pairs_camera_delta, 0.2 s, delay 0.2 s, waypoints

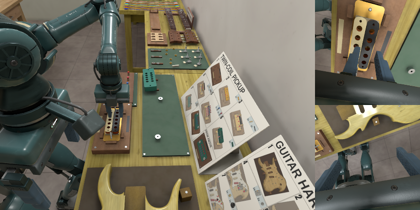R -163 99 334, -5 73 68, -7 68 -73, 110. L -154 32 745, -4 73 68, 100 -1 7, 30. Base. Camera 1471, 5 -73 -68

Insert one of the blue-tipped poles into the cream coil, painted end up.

R: position x=+0 y=+0 z=+0 | L: position x=+2 y=-13 z=+6 rotation rx=+0.2 ry=-0.3 rz=+0.4 grip=-12 | base forward=+0 left=+0 turn_left=+0.0
